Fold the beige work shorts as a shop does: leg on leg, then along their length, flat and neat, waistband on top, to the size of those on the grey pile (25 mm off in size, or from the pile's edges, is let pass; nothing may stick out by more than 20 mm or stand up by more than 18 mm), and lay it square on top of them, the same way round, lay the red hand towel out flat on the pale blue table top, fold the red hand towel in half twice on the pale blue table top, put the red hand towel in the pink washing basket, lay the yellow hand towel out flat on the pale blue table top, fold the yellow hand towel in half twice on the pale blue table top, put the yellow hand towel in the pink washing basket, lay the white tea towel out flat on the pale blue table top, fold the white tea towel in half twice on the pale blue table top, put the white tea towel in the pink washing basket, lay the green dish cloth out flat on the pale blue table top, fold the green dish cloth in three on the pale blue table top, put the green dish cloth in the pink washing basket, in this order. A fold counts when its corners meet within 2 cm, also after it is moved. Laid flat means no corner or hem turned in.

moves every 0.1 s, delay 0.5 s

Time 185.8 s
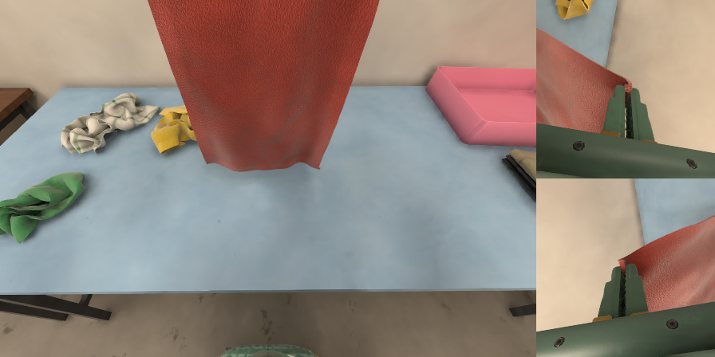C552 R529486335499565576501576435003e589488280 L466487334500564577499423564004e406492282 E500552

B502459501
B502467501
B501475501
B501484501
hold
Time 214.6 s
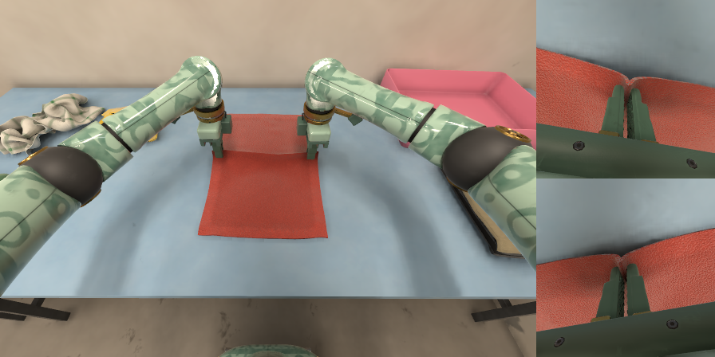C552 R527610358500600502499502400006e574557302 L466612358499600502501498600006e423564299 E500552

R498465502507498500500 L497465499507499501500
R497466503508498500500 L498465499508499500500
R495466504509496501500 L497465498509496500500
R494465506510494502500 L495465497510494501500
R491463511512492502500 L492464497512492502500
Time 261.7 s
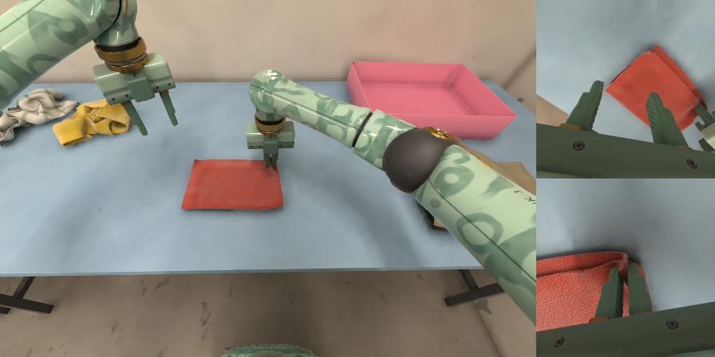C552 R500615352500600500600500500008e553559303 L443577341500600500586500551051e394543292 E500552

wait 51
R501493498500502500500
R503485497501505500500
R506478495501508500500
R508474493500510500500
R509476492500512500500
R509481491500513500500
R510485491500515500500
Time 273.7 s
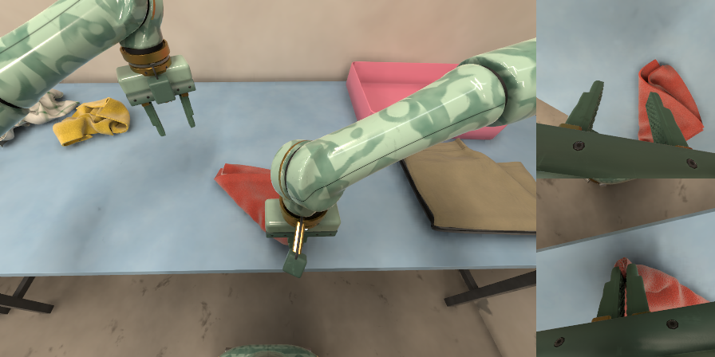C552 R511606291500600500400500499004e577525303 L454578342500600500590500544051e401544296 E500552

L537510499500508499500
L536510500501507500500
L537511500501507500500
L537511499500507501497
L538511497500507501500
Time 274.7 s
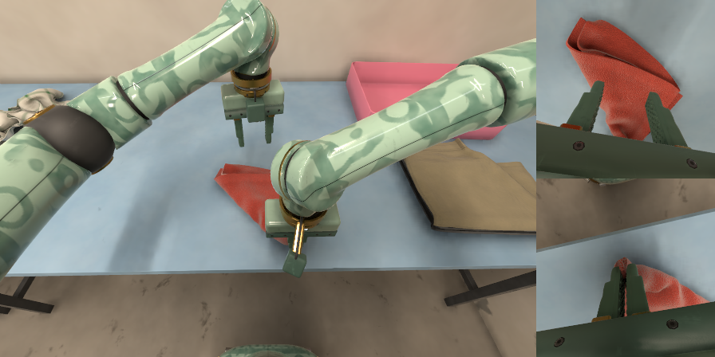C552 R511606291501600500400501499004e577525303 L496589342499600499599501517048e440552304 E500552

L528519491500506502500
L522522493500505502500
L517526495
L512530496
L507528498500500500500
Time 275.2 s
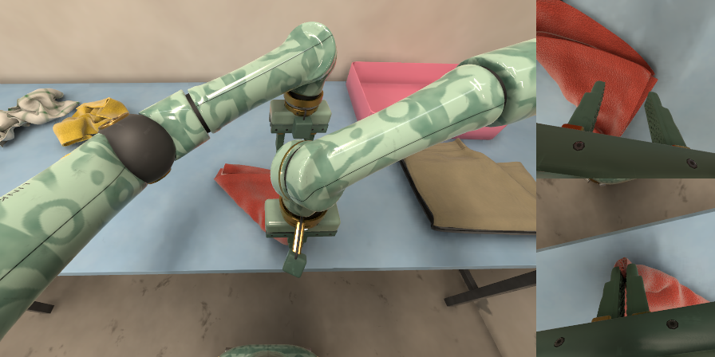C552 R511606291500600500400500499004e577525303 L517596338494600500600506507048e460554300 E500552

L503523499
L501513499
hold
hold
hold
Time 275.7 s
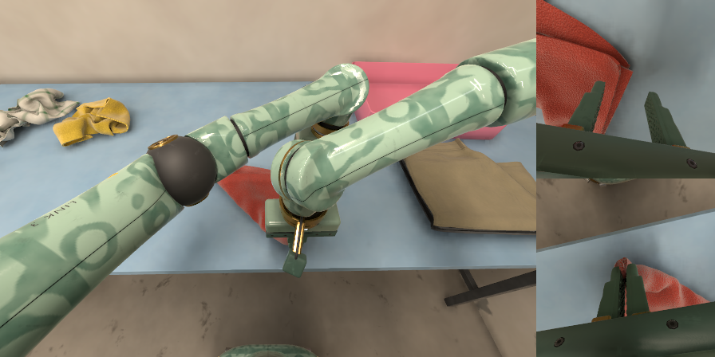C552 R511606291500600500400500499004e577525303 L527610335491600500600509501048e471559295 E500552

hold
hold
hold
hold
L497491501501500499506
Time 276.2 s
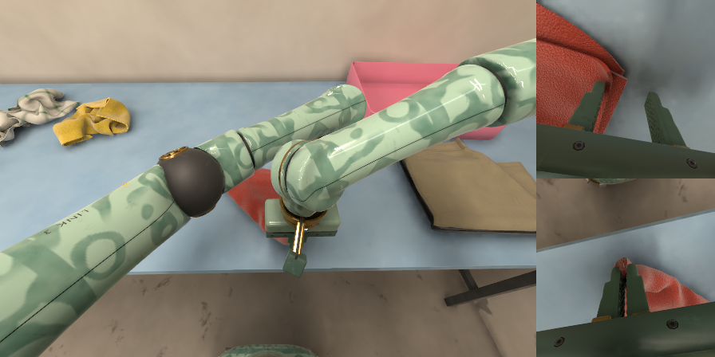C552 R511606291500600500400500499004e577525303 L527615335491600500600509501048e472560294 E500552

L493482502501500497520
L487474504500500495500
L483470506500500494509
L479471508500498495500
L477474510500496497507
L474477511500494499500
L473478512500494500508
L471479514500494500500
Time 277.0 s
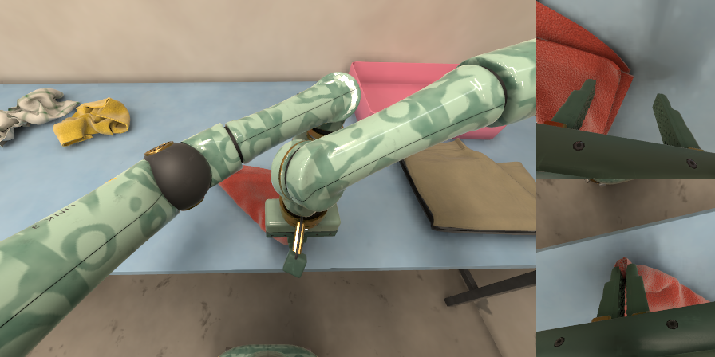C552 R511606291500600500400500499004e577525303 L523607336497600500600503501077e462559298 E500552

L469481515499493501507
L466483517499493501500
L465485518500494500508
L463488519500494500500
L463490520500493500503
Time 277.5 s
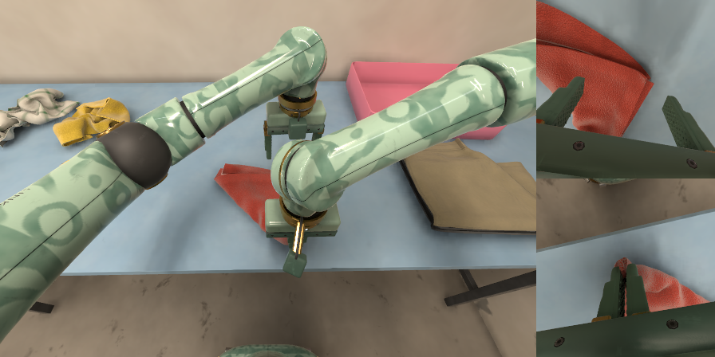C552 R511606291500600500400500499004e577525303 L510594342501600501600499510092e449554303 E500552

L469494517500494500500
L477497513500496500500
L487499507
hold
hold
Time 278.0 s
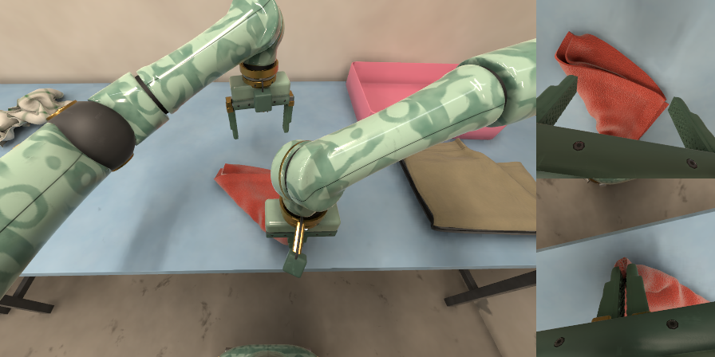C552 R511606291500600500400500499004e577525303 L494587351500600500598500520107e440549305 E500552

L500499499
L501499499500500500496
R499498499 L505501498500501500500
R497495498 L511503496500502500490
R496492497 L517506494500504500500e512508499
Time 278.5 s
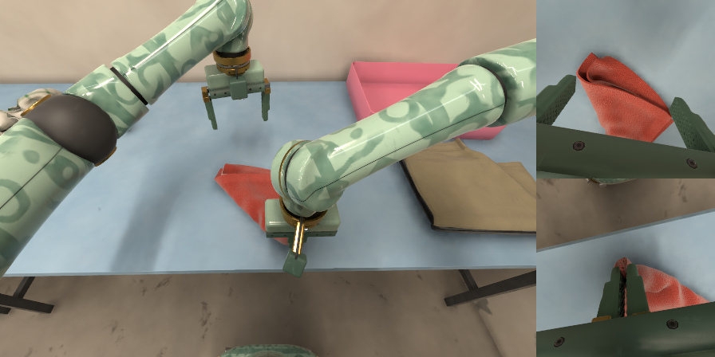C552 R511606291500600500400500499004e577525303 L483585357500600500596500527110e436548305 E500552

R494490496 L521508493501505500492
R494489497 L523510493500505500500
R494489497 L523509493500505500491
R494490497500500501500 L523510492500505500500
R493489497 L523511491500505501491
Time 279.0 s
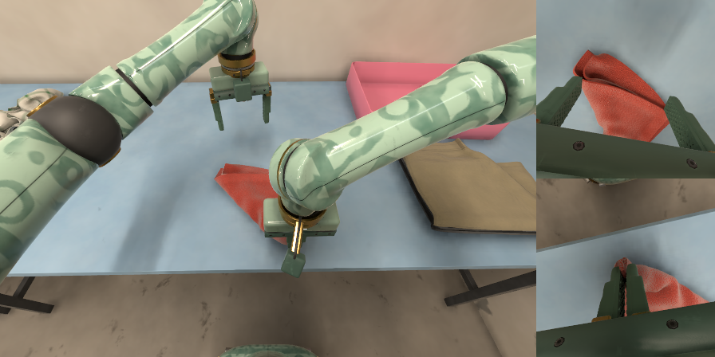C552 R510604291500600500400500499004e576523303 L487586356500600500597500523097e439549305 E500552

R493489497e496496500 L522511491500505500500
R493489497 L522511492501505500497
R493490498 L522511492501505500500
R494489498 L522511491500504500497
R493489497 L521512491500503500500
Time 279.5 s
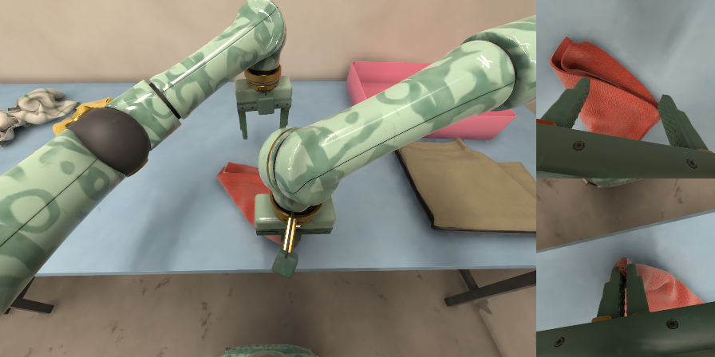C552 R507599289500600500400500499004e573519302 L500592352500600500599500514071e448552303 E500552

R493489497 L521513491500503500497
R493490498500501500500 L520514491500504500500
R493490498 L519514491500503500500
R494491498 L516511493500503499500
R496493499 L511507495
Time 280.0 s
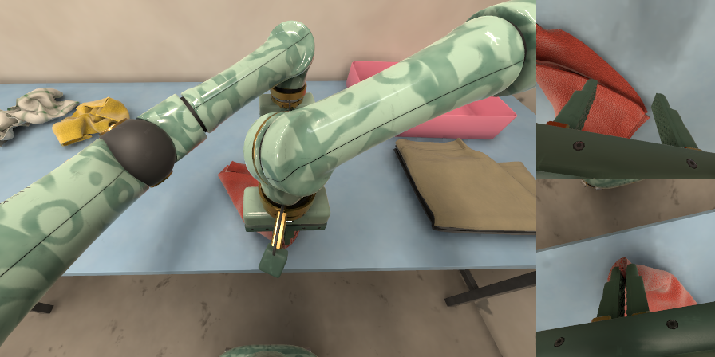C552 R504593288500600500400500499004e571516302 L510597348499600500600500507065e455555302 E500552

L506504497
hold
hold
hold
hold
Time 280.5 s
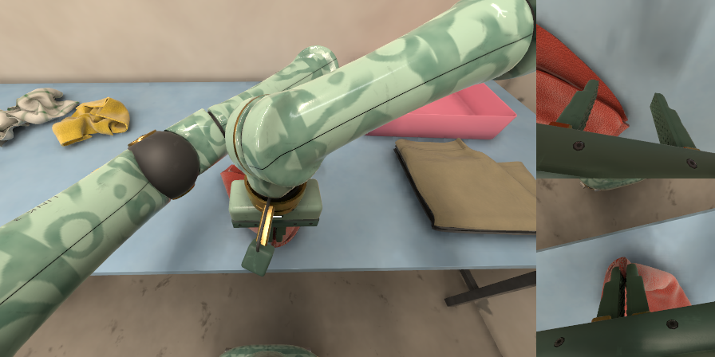C552 R500588287500600500400500499004e568512301 L520604343500600500600500501062e464557298 E500552

hold
R500495500501499500500 L492496502500498500500
R501491502502497500500 L482493504500496500505
R501486504503495499500 L471489506501494500500
R502482505503494499500 L465487508500492500504
R502480506504493499500 L462486508500490500500
R502480506504493499500 L462486507500490501504
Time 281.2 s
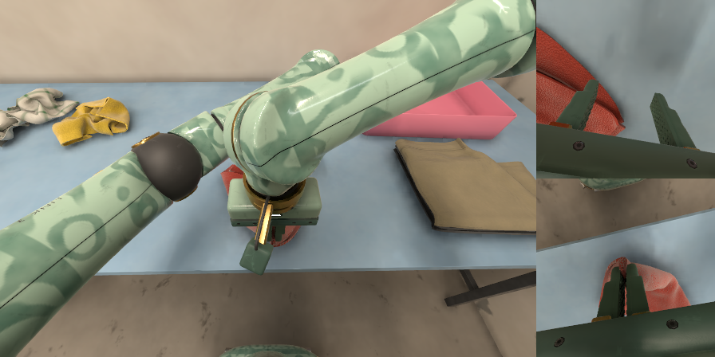C552 R500588287500600500400500499004e567511301 L520604343500600500600500502062e463558299 E500552

R502480506504493499500 L463487505500490501500
R502480507504493499500 L464487504500490500504
R502480508504493499500 L466488503500491500500
R502480508504493499500 L467488502499491500500
R502480508504491499500e506494496 L468488500498489498500
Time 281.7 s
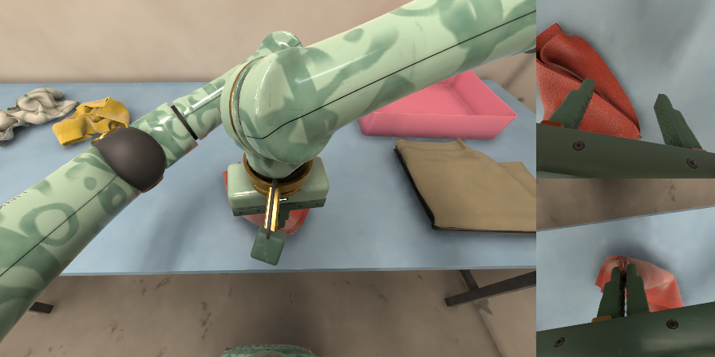C552 R501579290500600507401501487004e570505298 L502598347500600501599500517075e446558302 E500552

R502479509504490498500e504496497 L469488499498487497503
R502479510504489497500 L470489497498486495500
R502479511505489496500 L471490495497486493500
R502479511505489496500 L470489494496486493500
R502478512505488496500 L470489492496485493503
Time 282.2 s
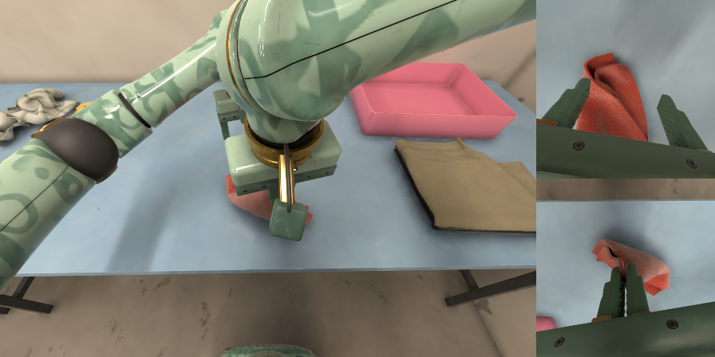C552 R502569294500599514403504476004e572501295 L485593349500600500595499533079e433555303 E500552

R502478513505488496500 L471489491497485493500
R502478514505488496500 L472490491497486493500
R502478514505489497500 L473489491496486493500
R502478514505489497500 L474489490496485493500
R502478514505488496500 L476490489497485493500
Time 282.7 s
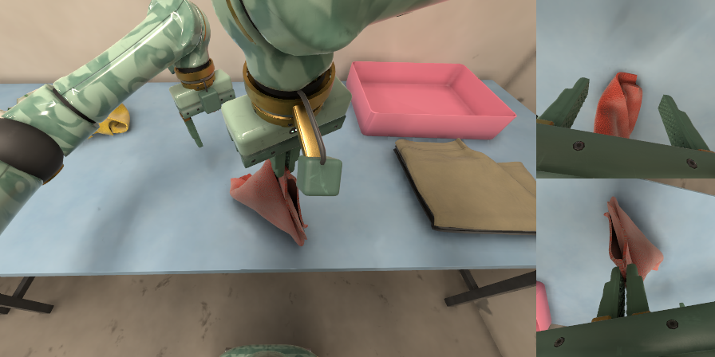C552 R503557301502597523411512455004e574497293 L468587347513599496581491559085e411553299 E500552

R501478514505488496500 L477491489497485493504
R501479514506489496500 L479491490496486493500e478502482
R501479513506489496500e501503502 L482492490496486493500
R501479513505488496500e501503502 L485493491497486493500
R500479514505488496500 L487494492497486493503
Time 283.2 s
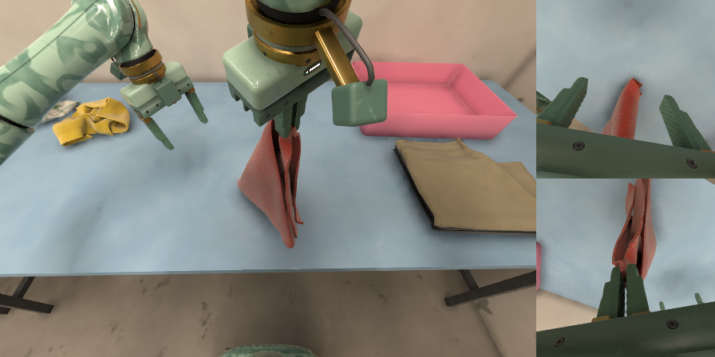C552 R504546308502595532424522439004e575495291 L453581342527596497560486579085e395552291 E500552

R499478513506488495500 L490493492496488492500
R500479512506487493500 L492494492495490492500
R500479513506487492500 L493494492495492492500
R501480513506487492500 L493495493495493491504
R500480512507487492500 L494495493495493491500
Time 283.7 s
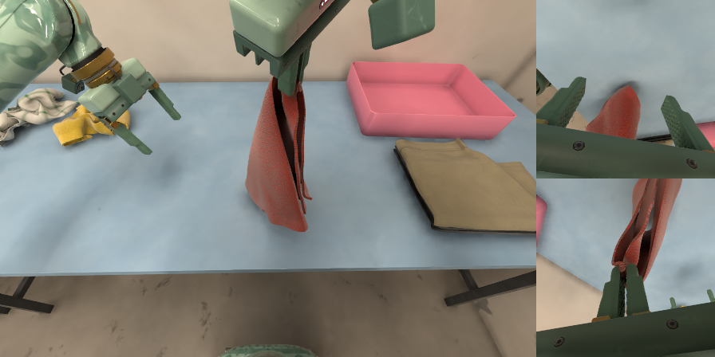C552 R505535316501591541440533427004e576495291 L444578337540592500535485592092e383553281 E500552

R500480512507487492500 L494495493495493491500
R500480513507487491500 L495494492495493491500
R500480513507487491500 L497495492495493491503
R500480512507487492500 L498496493495493491500
R500480511506488492500 L499496494495493492500
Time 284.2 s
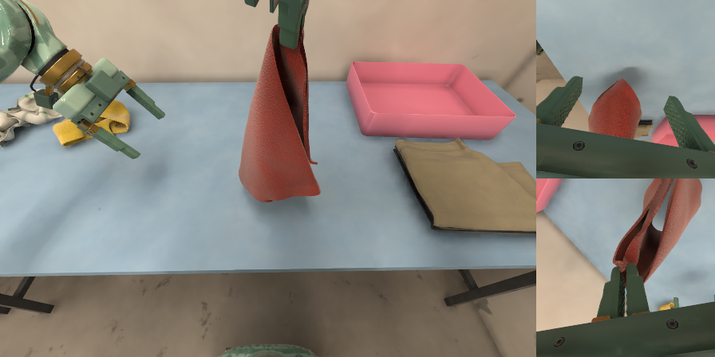C552 R505525323502587550462547420004e574494291 L440575334553585499519489598096e378553275 E500552

R500484509505490493500 L499496495496495493500
R500488507504493495500e497507505 L500498496497496495500
R500494503503496497500e499506504 L500499498
R500498501e500502501
hold
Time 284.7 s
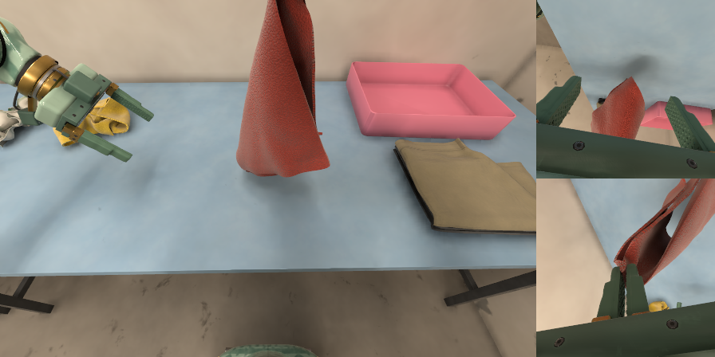C552 R505515329501580561489560421004e573495292 L438573331566575500505496600099e374554268 E500552

hold
L500499499500500499500
R500499499500499500500
L500500499500500500500
R501499499500500501500
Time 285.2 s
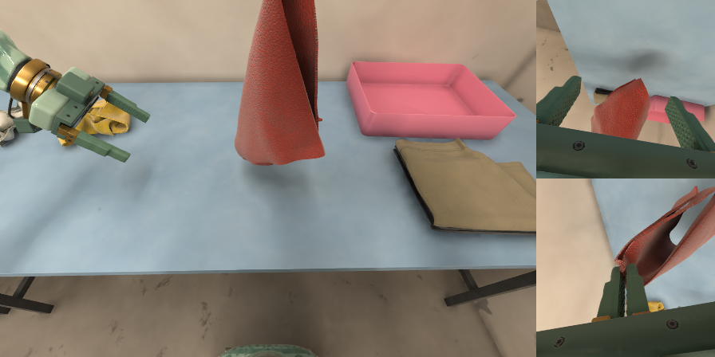C552 R505511332500576565500565424004e571496293 L438572329570571501500500600099e372554265 E500552

R501499500500503503500 L501500498500499500500
R501499500500506505500 L502499496500498499500
R501498500500510508500 L503499494501496498500
R502498500500513510500 L503499493501495498500
R503498500500514511500 L504500493500495498500
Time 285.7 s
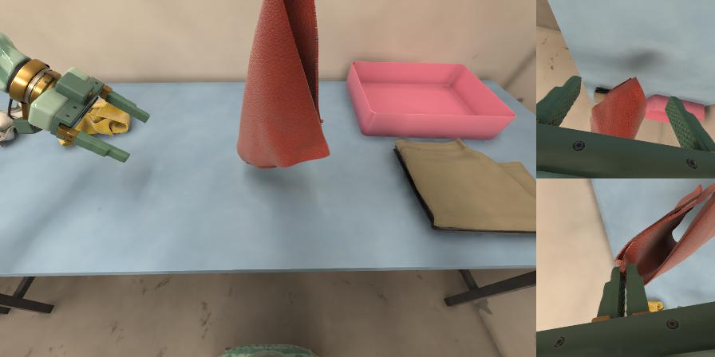C552 R505511332500576564500564424004e572496293 L438572329571571501499500600099e372555265 E500552

R503498501500514512500 L503500493500495498500
R503498502500514512500 L504500493501495498500
R503497501500514512500 L503499493501495499500
R503497500501513511500 L503499493500495498500
R502498500500513511500 L503499493500495498497
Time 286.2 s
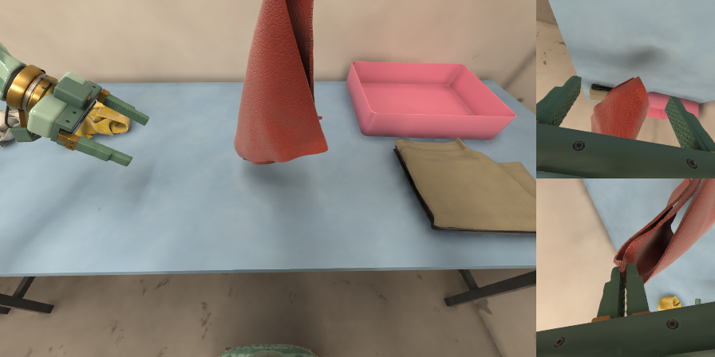C552 R505510333500577564476562425004e572494291 L440572327572569506492499600099e369555260 E500552

R502498501500514511500 L504500493501495498500
R502498501500514511500 L504500493501495498500
R502498500500514512500 L503500493501495498500
R503498501500514512500e502498498 L503499493500495498500
R503498501500513511500 L503500492500495498500
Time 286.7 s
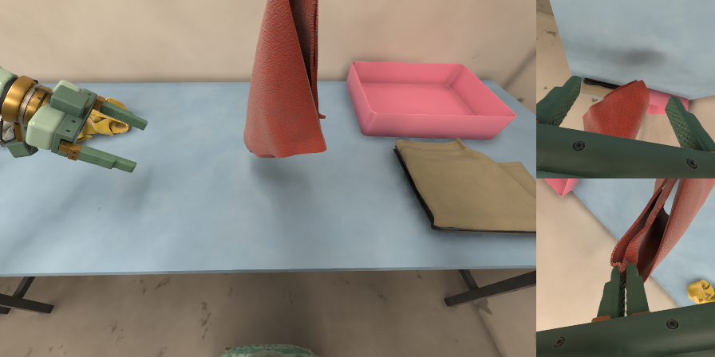C552 R507509333500577564449555434004e574492289 L441572323574566513484499599099e367554255 E500552

R503498501500513511500 L503500493501495498500
R502497500500514511500 L503500493501495498500
R502497500500514511500 L503499493500495498500
R502498501500514511500 L503499493500495498500
R503498501500514512500 L503500493501495498497
